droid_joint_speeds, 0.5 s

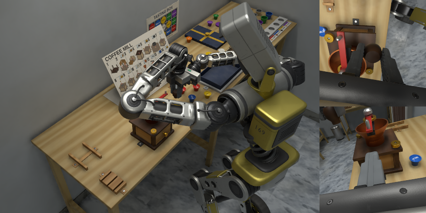R joints 68 24 -82 92 -35 40 -79, 386 129 167, -27 95 -17, 96 27 -1, 0. L joints 114 59 -86 131 -65 100 -10, 299 200 236, 0 0 -100, -99 -10 0, 29. Torso joints 322. Base. Camera -490 832 1140, 59 -41 -70, -57 -82 0

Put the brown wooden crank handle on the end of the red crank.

[0.03, -0.33, -0.10, -0.12, -0.09, -0.21, 0.08, 1.00, -0.08, 0.06, -0.01, -0.41, -0.18, 0.14, -0.46, 1.00, 0.002, 0.000, 0.000, 0.000]
